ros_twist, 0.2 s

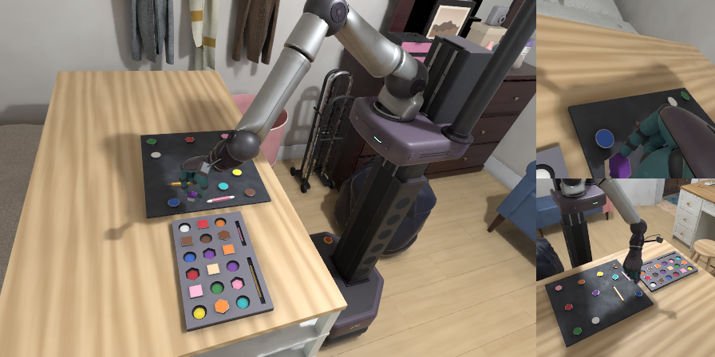R 685 45 964, 12 4 -99, 63 -78 4, 15, tips 15 24 124, 15 65 126, 7 45 64, -10 42 57, -22 41 52. Base. Camera 787 699 1591, -34 -69 -64, -93 33 14

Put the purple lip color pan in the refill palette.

twist: {linear: {x: -0.017, y: 0.234, z: -0.011}, angular: {x: 0.02, y: -0.10, z: -0.24}}
gripper: {position: 0.000}
thumb: {thumb_x: 0.000, thumb_y: 0.000, thumb_z: 0.000}
index: {index_x: 0.000, index_y: 0.000, index_z: 0.000}
middle: {middle_x: 0.000, middle_y: 0.000, middle_z: 0.000}
ring: {ring_x: 0.000, ring_y: 0.000, ring_z: 0.000}
little: {little_x: 0.000, little_y: 0.000, little_z: 0.000}
cmd_vel: {linear: {x: 0.000, y: 0.000}, angular: {z: 0.00}}
